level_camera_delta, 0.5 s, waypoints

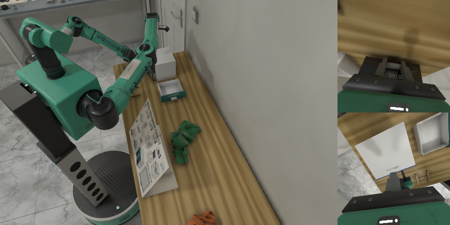R -129 914 1320, -1 100 -1, 6 -1 -100, 0. L -204 1111 1304, 53 84 15, -27 0 96, 39. Base. Camera 1148, -3 78 63, 100 4 0

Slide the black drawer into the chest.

R499500500500499500501 L513500504501500500490 B500500500
